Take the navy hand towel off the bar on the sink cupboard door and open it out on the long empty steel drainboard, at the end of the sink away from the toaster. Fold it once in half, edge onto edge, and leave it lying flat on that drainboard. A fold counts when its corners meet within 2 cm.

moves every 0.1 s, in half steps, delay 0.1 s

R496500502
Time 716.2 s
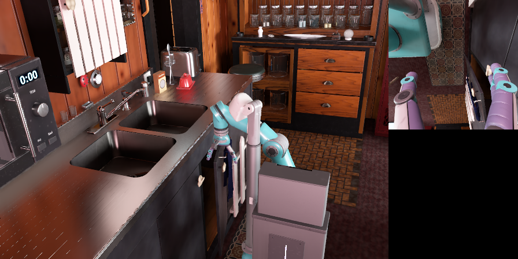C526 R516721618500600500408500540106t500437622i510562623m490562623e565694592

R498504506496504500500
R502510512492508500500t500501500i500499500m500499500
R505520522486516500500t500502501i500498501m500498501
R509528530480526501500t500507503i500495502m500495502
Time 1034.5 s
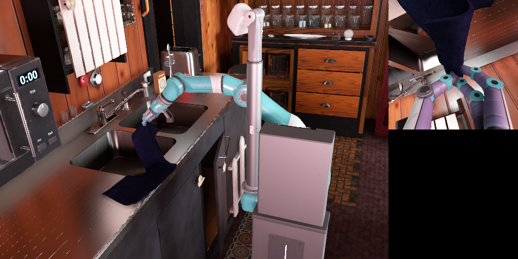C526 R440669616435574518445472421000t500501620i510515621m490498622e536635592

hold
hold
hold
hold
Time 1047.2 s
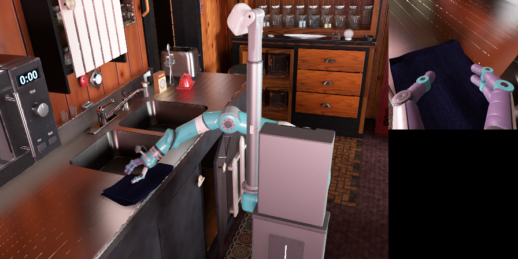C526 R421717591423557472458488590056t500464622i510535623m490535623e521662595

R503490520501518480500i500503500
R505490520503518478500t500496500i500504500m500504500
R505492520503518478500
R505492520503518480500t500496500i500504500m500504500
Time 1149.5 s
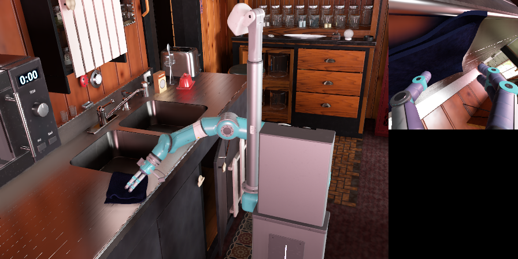C526 R422721576431559458508449414072t500457623i510544623m490544623e518668591

R491508520508500498500t500489499i500503500m500503500
R491508522512500498500t500489499m500502500
R493510524514500498500t500490498
R493512526516500498500t500491498
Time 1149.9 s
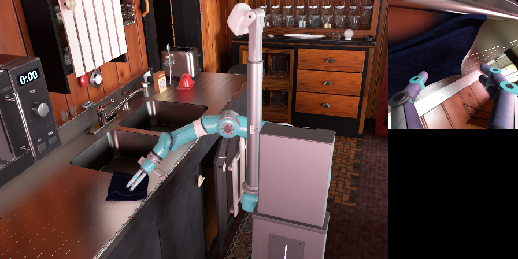C526 R423721580431563464507457410080t500452623i510546623m490547623e519665591

R493514526516500498500
R491514524518500498500
R491514520518500496500t500495499
R492514516518502496500t500496499
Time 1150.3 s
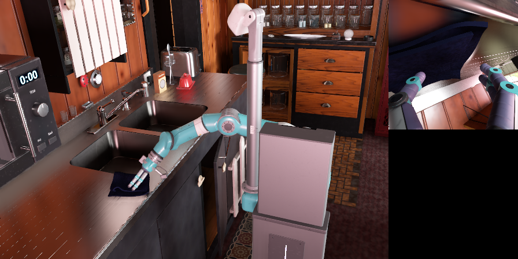C526 R423723585431567473507469405083t500449622i510546623m490547623e519664591

R490514512518502496500t500497500
R490514508516502496500t500498500
R490512504514500496500t500499500
R490510502510500498500
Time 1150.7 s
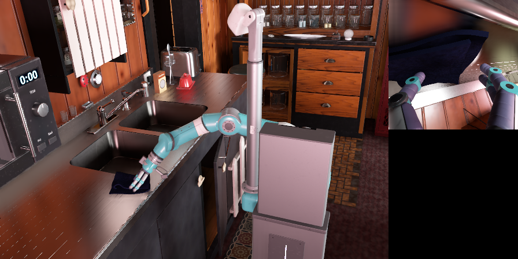C526 R424724587432571483506482402083t500449622i510546623m490547623e519662589

R488510500506500498500t500501500
hold
R488506500500500498500
Rt500501501
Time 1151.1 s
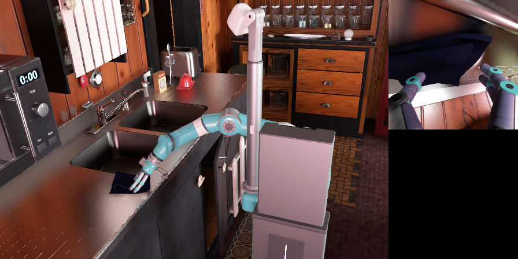C526 R424725587432572486506486401082t500450622i510546623m490547623e519662588

Rt500502501
R488506500t500505501i500497500m500497500
R486508504500504500500i500498500m500498500
R484508506500508500500t500504500i500498500m500498500
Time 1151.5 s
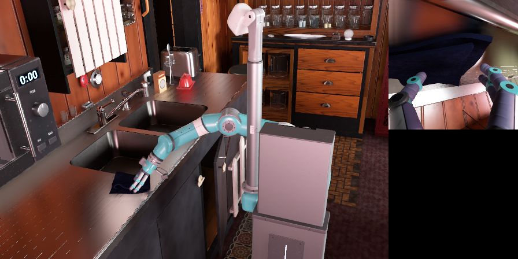C526 R424725587432572487505487401078t500452622i510545623m490545623e519662588

R486508504500508498500t500504500i500496500m500496500
R486508506500506498500t500503500i500495500m500496500
R486508506t500503500m500495500
R488508506500504500500t500503500i500495500m500495500
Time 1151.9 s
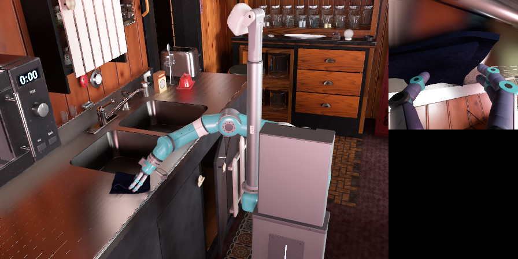C526 R423725589431572491500488401070t500457622i510541623m490541623e519663587

R488510506t500502500i500495500m500495500
R488508506500504498500t500505500i500495500m500495500
R488508506498504498500t500502500i500495500m500495500
R488508506496504498500t500505500i500495500m500495500
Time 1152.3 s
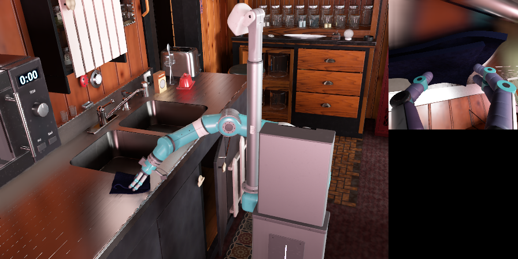C526 R423726590431572494497489401059t500462622i510536623m490536623e519663587

R488508508t500507501i500495500m500495500
R488508508494504500500t500505501i500495500m500495500
R488506506494504500500t500505500i500495500m500495500
R488508506494502498500t500505500i500495500m500495500
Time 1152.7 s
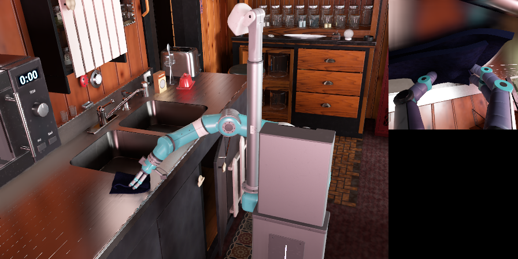C526 R423725592430571494495487401047t500469622i510530623m490530623e519663588

R488508506494502498500t500505500i500495500m500495500
R488508506492502500500t500505500i500495500m500495500
R488508506492502500500t500505500i500495500m500495500
R488508506492502500500t500505500i500495500m500495500
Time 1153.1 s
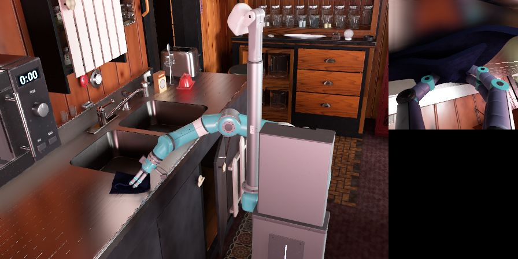C526 R423726593430571493493483402037t500474622i510525623m490525623e519663589

R488508506490502500500i500494500m500494500
R488506506490500500500t500504501i500494500m500495500
R488508506490500500500t500504501i500494500m500494500
R488508506490500500500t500504501
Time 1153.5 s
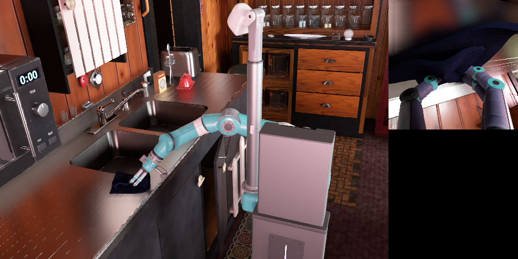C526 R423725594429570489492478403026t500479622i510519624m490520624e519664591

Rt500502499i500497499m500497499
R486508502496500498500t500508498i500492498m500493498
Rt500512496i500489497m500490497
Rt500512496i500490497m500491497
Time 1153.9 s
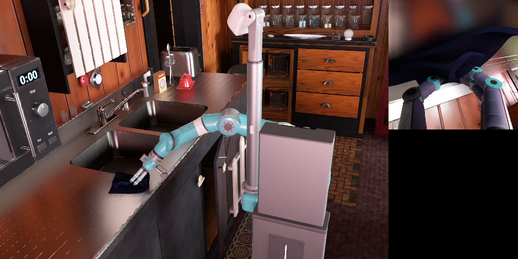C526 R423726595430570488492475404012t500486621i510513622m490513622e519664592

Rt500507498
Rt500502500i500496499m500498500
Rt500499501i500498500m500500501
Rt500498501i500499500m500501501
Rt500498501m500501501
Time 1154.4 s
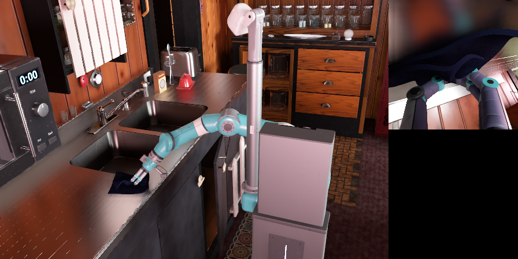C526 R423726594430570488492475404007t500489620i510511622m490511622e519664592

Ri500499500
R486506500t500503499i500496499m500497499
R488506498498498500500t500508497i500492497m500493497
R488508492496496500500t500509496i500491497m500492497
R488508488496496500500
R486508484494494500500t500508497
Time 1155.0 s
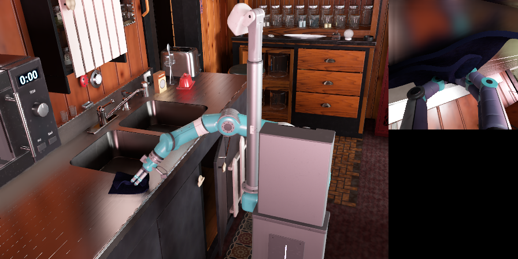C526 R423726593430569485494473404004t500490620i510509622m490508621e519664592

R486508482492492498500
R485508480492492498500
R485508478492492500500
R485506478490492500500t500508497
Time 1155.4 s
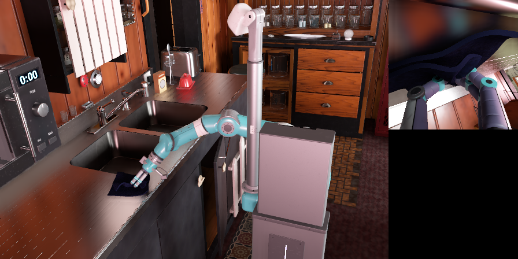C526 R423726589431569478498468405004t500491620i510509622m490509621e519666591

R485504480492492500500
R486500486494492500500m500493498
R488496492t500508497
R490490498498496498500i500491497
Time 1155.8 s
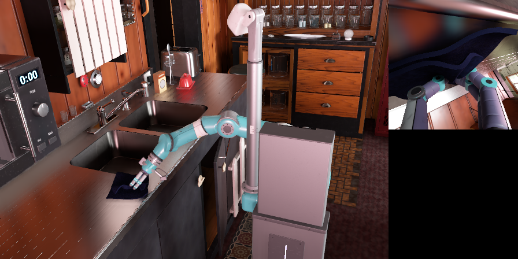C526 R423725586432568473502465406004t500491620i510510622m490508622e519666591

R492484500t500509496
R496482500i500491496m500492497
R502480500500498502500i500491496
R504480498500496502500
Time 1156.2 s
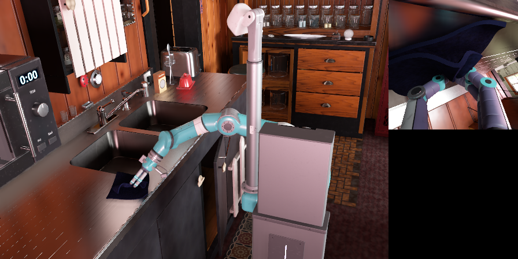C526 R424722585432568472504465407004t500491620i510509622m490508622e520662591

R506480498
R508482498500498500500
R508482498502498500500
R508482498
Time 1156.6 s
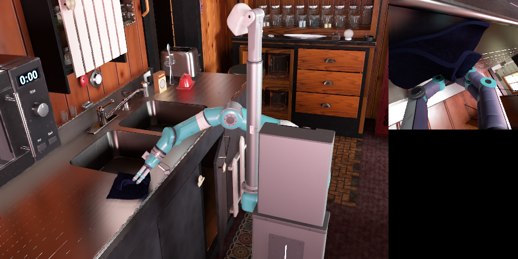C526 R428717584432567471505465406004t500491620i510509622m490508622e522655591

R508482498500496500500
R504484498
R502488500500498500500
hold
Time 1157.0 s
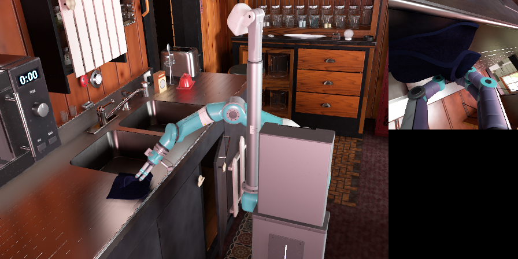C526 R431714584432567470507465406004t500491620i510509622m490508622e525651591

hold
hold
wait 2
R492500498
R492502494
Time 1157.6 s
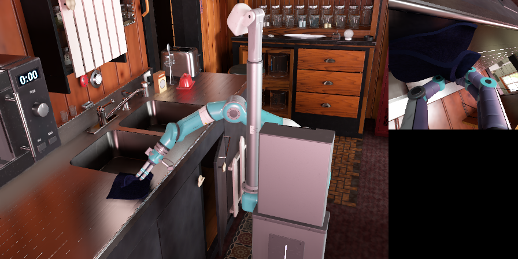C526 R431714584432567470507466406004t500491620i510509622m490508622e525650591

R492504490
R492506488498498500500
R492508486
R494508486498498500500
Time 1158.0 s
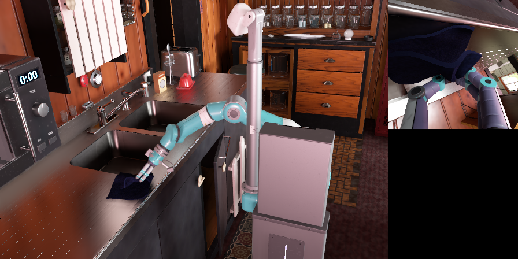C526 R431715581432567469508465407004t500491620i510509622m490508622e525650590

R494506488
R492504494498498500500
R492502498
hold
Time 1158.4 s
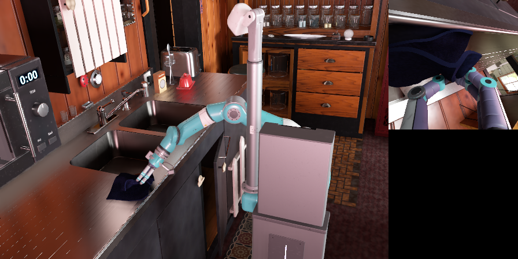C526 R432716579433567468509464407004t500491620i510509622m490509622e524650589

hold
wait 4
R490506500
R490510500500502500500
R490516502
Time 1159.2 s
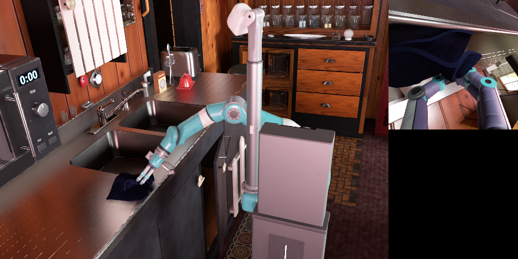C526 R432716579433567468508464407004t500491620i510509622m490509622e524651589

R490522502500502500500
R490524502500504498500
R488522502
R486518502500502500500
